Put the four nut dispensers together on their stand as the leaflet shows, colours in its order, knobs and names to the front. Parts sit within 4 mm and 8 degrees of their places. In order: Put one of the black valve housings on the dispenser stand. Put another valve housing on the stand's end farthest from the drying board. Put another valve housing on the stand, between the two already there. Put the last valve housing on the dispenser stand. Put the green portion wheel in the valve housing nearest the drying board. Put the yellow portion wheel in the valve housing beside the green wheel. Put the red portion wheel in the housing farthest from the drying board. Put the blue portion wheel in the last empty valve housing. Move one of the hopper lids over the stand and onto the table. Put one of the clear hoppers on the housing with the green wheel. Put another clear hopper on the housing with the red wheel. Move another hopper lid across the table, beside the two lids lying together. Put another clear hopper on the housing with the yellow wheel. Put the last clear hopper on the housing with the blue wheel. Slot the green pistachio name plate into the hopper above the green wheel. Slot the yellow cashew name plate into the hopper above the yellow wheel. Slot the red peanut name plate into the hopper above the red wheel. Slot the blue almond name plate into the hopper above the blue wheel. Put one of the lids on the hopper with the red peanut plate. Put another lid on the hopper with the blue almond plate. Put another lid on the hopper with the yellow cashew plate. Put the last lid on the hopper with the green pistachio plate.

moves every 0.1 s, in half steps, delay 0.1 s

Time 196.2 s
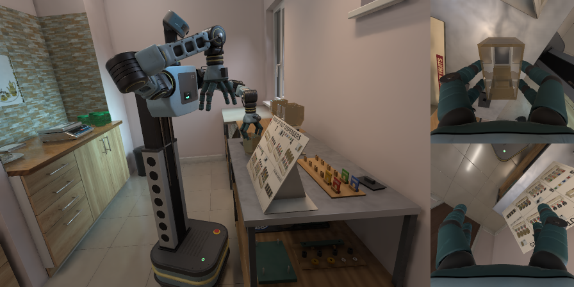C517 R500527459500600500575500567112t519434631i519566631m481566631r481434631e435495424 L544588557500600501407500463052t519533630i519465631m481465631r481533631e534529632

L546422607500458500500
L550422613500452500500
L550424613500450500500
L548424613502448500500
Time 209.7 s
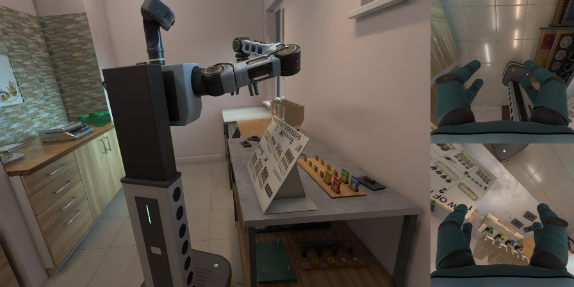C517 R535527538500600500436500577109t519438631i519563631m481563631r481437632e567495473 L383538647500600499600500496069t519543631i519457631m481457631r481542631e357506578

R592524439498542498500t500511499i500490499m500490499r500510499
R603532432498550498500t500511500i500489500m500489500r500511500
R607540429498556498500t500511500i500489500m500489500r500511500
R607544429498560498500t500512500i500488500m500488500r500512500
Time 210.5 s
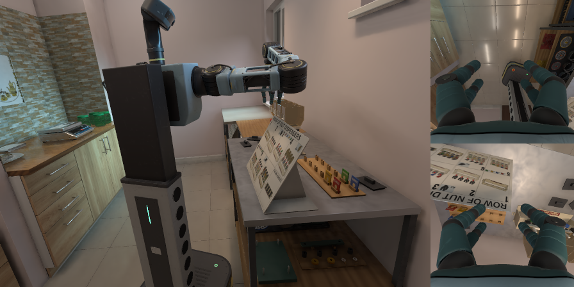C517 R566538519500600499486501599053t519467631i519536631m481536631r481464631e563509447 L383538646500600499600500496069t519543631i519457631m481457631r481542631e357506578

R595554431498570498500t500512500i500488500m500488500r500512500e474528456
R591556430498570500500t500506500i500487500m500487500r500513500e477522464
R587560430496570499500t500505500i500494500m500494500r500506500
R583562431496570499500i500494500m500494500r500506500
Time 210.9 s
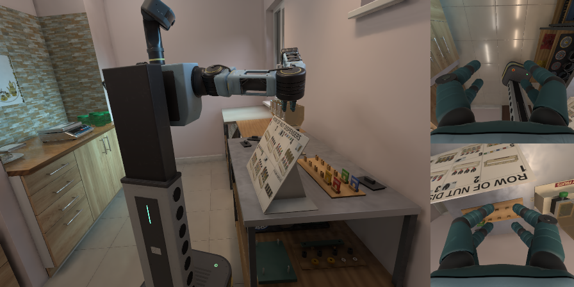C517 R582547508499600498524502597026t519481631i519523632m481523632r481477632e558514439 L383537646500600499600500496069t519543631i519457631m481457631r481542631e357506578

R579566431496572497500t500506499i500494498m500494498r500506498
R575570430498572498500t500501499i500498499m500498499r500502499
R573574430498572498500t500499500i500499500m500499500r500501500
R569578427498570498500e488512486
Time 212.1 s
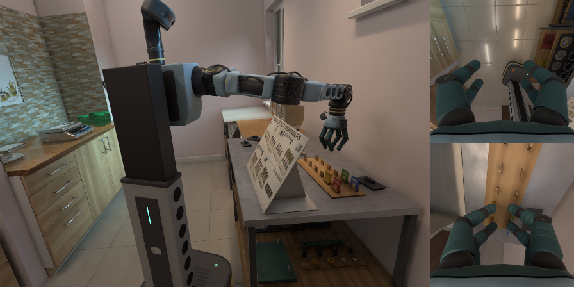C517 R617586473493600499598507517018t519483632i519517631m481517631r481483631e555518436 L383537646499600499600500496069t519543631i519457631m481457631r481542631e358506578

R549562444499522496500
R534542461
R522520477
hold
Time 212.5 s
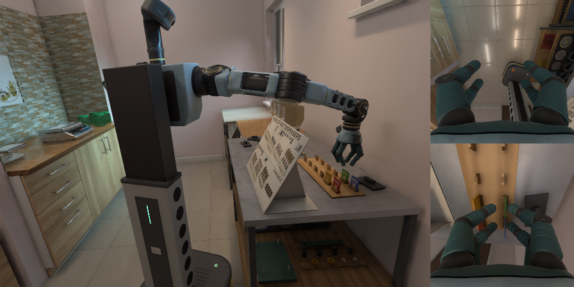C517 R625598464493600500600507501018t519483632i519517631m481517631r481483631e559517442 L383537646499600499600501496069t519543631i519457631m481457631r481542631e358506578

hold
hold
hold
hold
hold
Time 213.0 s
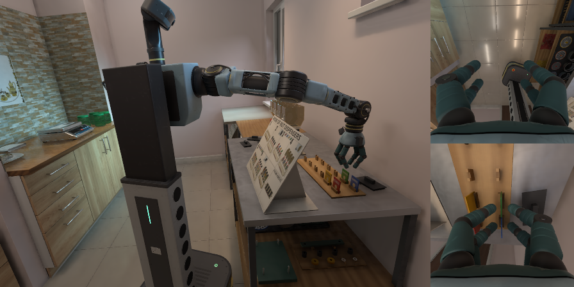C517 R626599463494600500600506500018t519483632i519517631m481517631r481483631e560517444 L383537646499600499600501496069t519543631i519457631m481457631r481542631e358506578

hold
R496498499
hold
hold
R498498500
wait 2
R496506501
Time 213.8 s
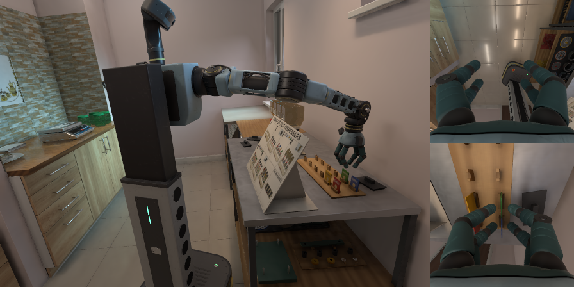C517 R626599463494600500600506500018t519483632i519517631m481517631r481483631e560517444 L383537646499600499600501496069t519543631i519457631m481457631r481542631e358506578

R495516503500502502500
R493528505e518484529
R495536505502502502500e524474544
R496536501500502502500
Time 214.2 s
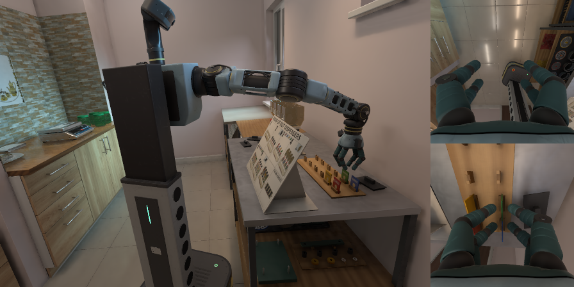C517 R626602463493600500600507500018t519483632i519517631m481517631r481483631e561516446 L383537646499600499600501496069t519543631i519457631m481457631r481542631e358506578

R498528500
R498516500
hold
hold
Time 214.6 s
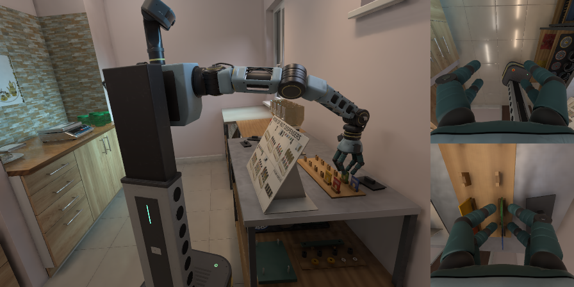C517 R626607464493600500600507499018t519483632i519517631m481517631r481483631e564513452 L383538646499600499600501496069t519543631i519457631m481457631r481542631e358506578

Rt500506500i500495500m500495500r500505500
hold
Rt500506500i500495500m500495500r500505500
Rt500506500i500494500m500494500r500506500
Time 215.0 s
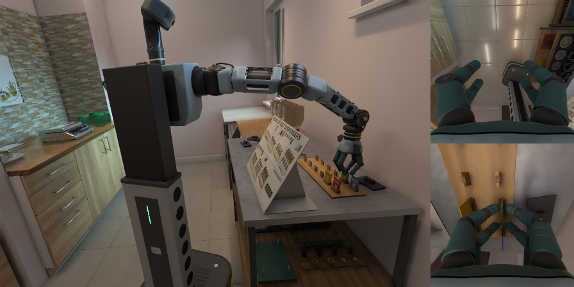C517 R626607464493600500600507499009t519488632i519513631m481513631r481487631e564513453 L383537646499600499600501496069t519543631i519457631m481457631r481542631e358506578

Rt500506500i500495500m500495500r500505500
Rt500506500i500495500m500495500r500505500
Rt500502500i500494500m500494500r500506500
Rt500504498i500494498m500494498r500505498
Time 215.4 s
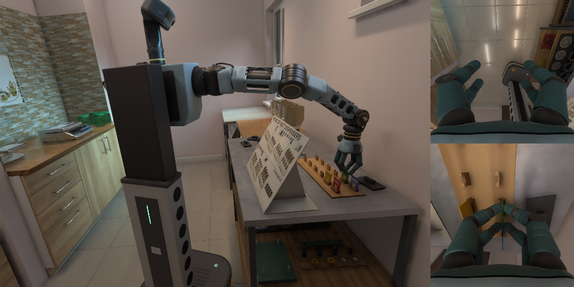C517 R626607464493600500600507499000t519493632i519509632m481509632r481492631e564513453 L383537646499600499600501496069t519543631i519457631m481457631r481542631e358506578

Rt500508495i500489494m500489494r500509495
R498500498t500511494i500485492m500485492r500514492
Ri500486492m500486492
hold
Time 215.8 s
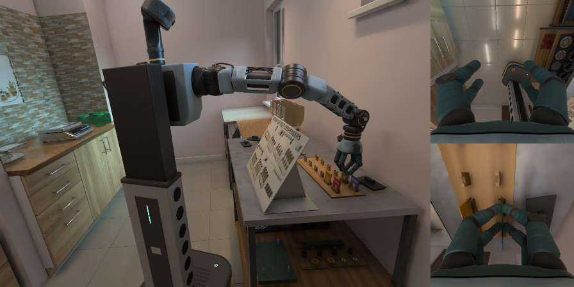C517 R626607464493600500600507499000t519493631i519507631m481507631r481493631e564513453 L383537646499600499600501496069t519543631i519457631m481457631r481542631e358506578

hold
hold
R498486500
R496470501
R486448516502500500500e483494449
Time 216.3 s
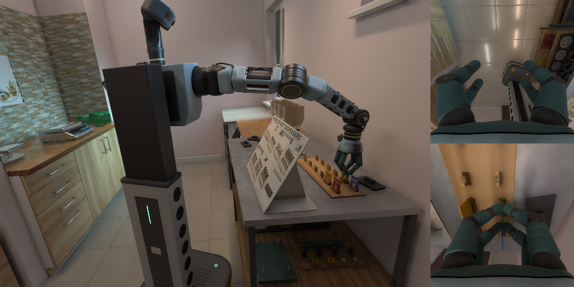C517 R626606464493600500600507499000t519494631i519508631m481507631r481493631e564513452 L383537646499600499600501496069t519543631i519457631m481457631r481542631e358506578

R475430533
R461418559500500498500
R450412582499500496500
R443414599499500494500
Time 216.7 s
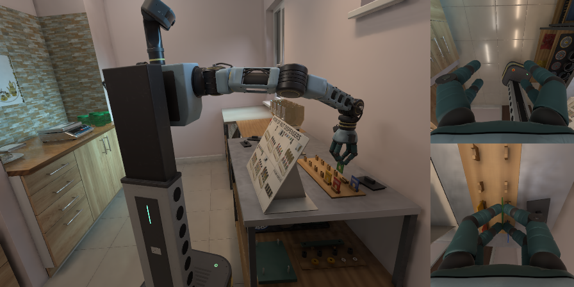C517 R621596470493600500600507499000t519494631i519508631m481507631r481493631e561512443 L383537646499600499600501496069t519543631i519457631m481457631r481542631e358506578

R440418608
R437420612501500496500
R437422612501500496500
R437422612
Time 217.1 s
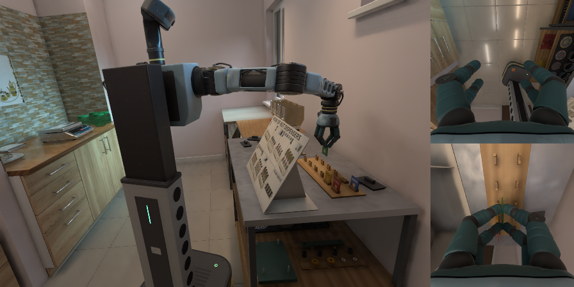C517 R612582488497600500600503499000t519494631i519508631m481507631r481493631e558510438 L383538646499600499600501496069t519543631i519457631m481457631r481542631e358506578

R437424612501500496500
R435424614
R435424612501500496500
R437424612501500496500
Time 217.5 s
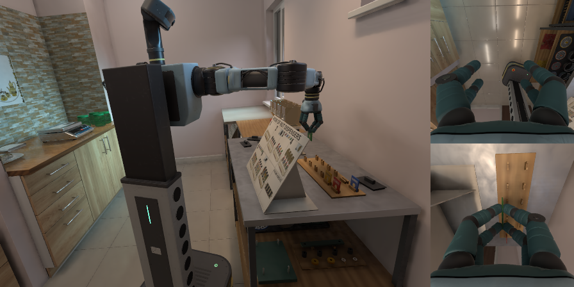C517 R602570506499600500600501499000t519494631i519508631m481507631r481493631e560509442 L383537646499600499600501496069t519543631i519457631m481457631r481542631e358506578

R437424612501500496500
R439426614501500496500
R442430617501500496500
R448434622501500496500
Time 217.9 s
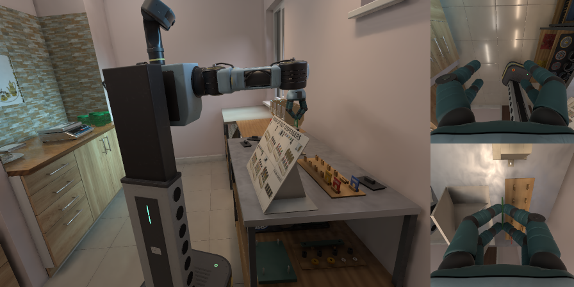C517 R593558525502600500600498499000t519494631i519508631m481507631r481493631e564508452 L383538646499600499600501496069t519543631i519457631m481457631r481542631e358506578

R453440625501500496500e520476614
R462452632501500496500e512470625
R472464633e503472630
R486482623503500496500e494476620
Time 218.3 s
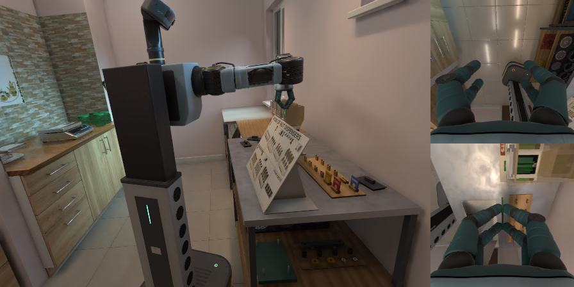C517 R586548546504600499600496499000t519494631i519508631m481507631r481493631e568504469 L383538646499600499600501496069t519543631i519457631m481457631r481542631e357505578

R497496605
R510506572503498496500
R521510539
R526510514
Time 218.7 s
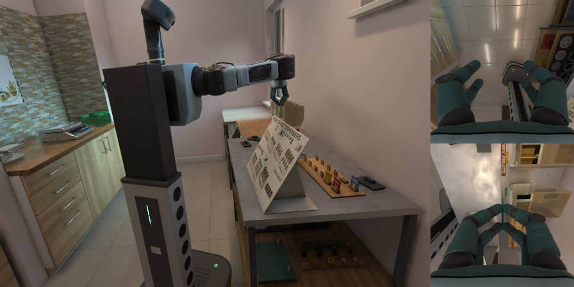C517 R585547563505600499600495499000t519494631i519508631m481507631r481493631e567501487 L383538647499600499600501496069t519543631i519457631m481457631r481542631e357506578

R526508502
R519506497
hold
hold
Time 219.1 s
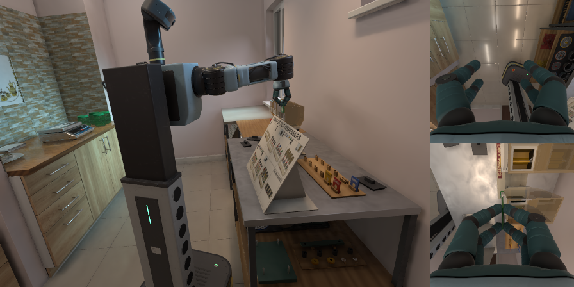C517 R589549564506600500600494500000t519494631i519508631m481507631r481493631e566501490 L383537646499600499600500496069t519543631i519457631m481457631r481542631e357506578

hold
R500498498
hold
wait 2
R498500498
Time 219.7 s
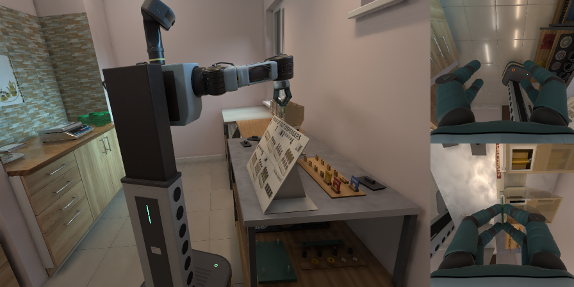C517 R590549564506600500600494499000t519494631i519508631m481507631r481493631e566501490 L383538646499600499600500496069t519543631i519457631m481457631r481542631e357506578

R500502498
R502502498500500502500
R502502498
R502504498
R502504498500500502500
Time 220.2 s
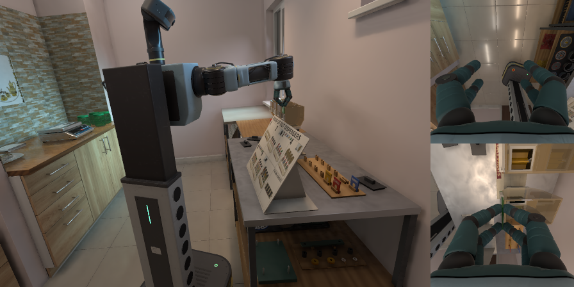C517 R590549564505600500600495499000t519494631i519508631m481507631r481493631e566502490 L383538646499600499600500496069t519543631i519457631m481457631r481542631e357506578

R500506498
R500508498
R498508498
hold
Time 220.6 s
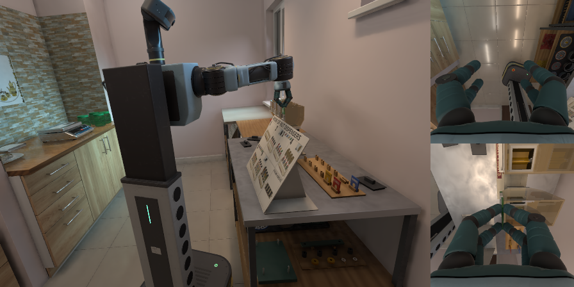C517 R590551564504600500600496499000t519494631i519508631m481507631r481493631e566502491 L383538646499600499600500496069t519543631i519457631m481457631r481542631e357506578

hold
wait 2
Rt500504498i500493497m500493497r500506497
Rt500499500i500500501m500501500r500499500
Rt500498500i500502500m500502500r500498500
